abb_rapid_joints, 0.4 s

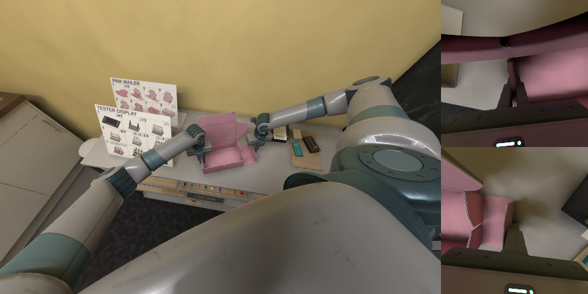R joints 63 64 -108 107 62 -55 67, 437 -417 888, -1 0 -100, -23 -97 1, 0. L joints 50 0 -82 76 50 -86 61, 517 -108 885, 0 0 -100, -22 -98 0, 9. Torso joints 941. Base. Head -26 57. Camera 113 -34 1656, 49 -23 -84, -44 -90 0
T_ROB_R: MoveAbsJ [63.0,64.2,-107.8,107.0,62.2,-55.4,66.8], vmax, fine, tool0;
T_ROB_R: g_MoveTo 0.0;
T_ROB_L: MoveAbsJ [50.0,0.3,-82.5,75.6,49.8,-86.0,61.4], vmax, fine, tool0;
T_ROB_L: g_MoveTo 9.1;
Set_torso [941.1];
Set_base [0.0,0.0,0.0];
Set_head [-25.8,57.3];

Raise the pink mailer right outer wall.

T_ROB_R: MoveAbsJ [65.0,65.3,-106.7,110.0,63.6,-58.2,66.9], vmax, fine, tool0;
T_ROB_R: g_MoveTo 0.4;
T_ROB_L: MoveAbsJ [49.4,-0.2,-83.1,73.6,49.2,-85.2,61.1], vmax, fine, tool0;
T_ROB_L: g_MoveTo 6.2;
Set_torso [940.0];
Set_base [0.1,0.1,0.0];
